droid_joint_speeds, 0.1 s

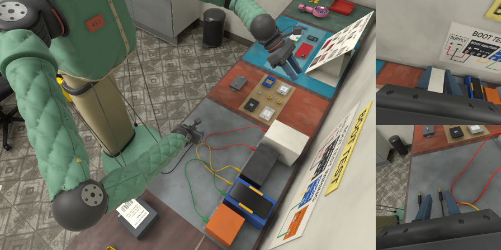R joints 77 33 -127 114 30 -12 -149, 536 45 67, 3 72 -69, 100 -4 0, 32. L joints 50 50 -49 121 29 -75 -128, 825 238 439, 80 -6 -59, -8 -100 0, 32. Torso joints 891. Base. Camera 828 -510 1058, -30 47 -83, 85 52 -1

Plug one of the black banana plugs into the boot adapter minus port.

[0.00, 0.00, 0.00, 0.00, 0.00, 0.00, 0.00, 0.71, 0.00, 0.00, 0.00, 0.00, 0.00, 0.00, 0.00, 0.70, 0.000, 0.000, 0.000, 0.00]
